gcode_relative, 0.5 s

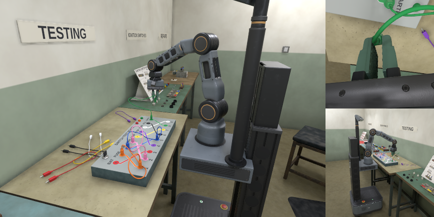R 410 -137 187, -2 8 -100, 92 40 1, 11. Base. Camera 35 958 532, 27 -90 -34, -96 -29 2

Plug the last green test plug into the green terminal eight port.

G91 G1 X-67.7 Y53.5 Z-38.5 A16.7 B7.2 C-3.4 S0.0
